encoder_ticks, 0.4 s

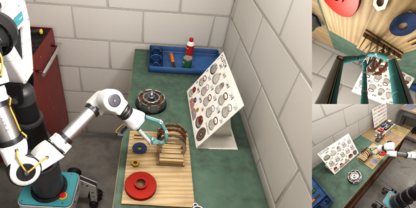R joints 14 26 -42 120 -3 -81 -42, 597 -138 112, 71 0 -71, 0 100 0, 10, tips 0 1 197, 14 10 200, -14 10 200. Torso joints 499. Base. Camera 531 -932 977, 2 77 -64, 100 2 7
2213,2346,1569,3412,2010,1132,1575,10,0,1,197,14,10,200,-14,10,200,499,0,0,2048

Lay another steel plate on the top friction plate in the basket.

2260,2350,1570,3469,2039,1051,1544,13,0,8,194,13,7,200,-14,7,200,499,0,0,2048
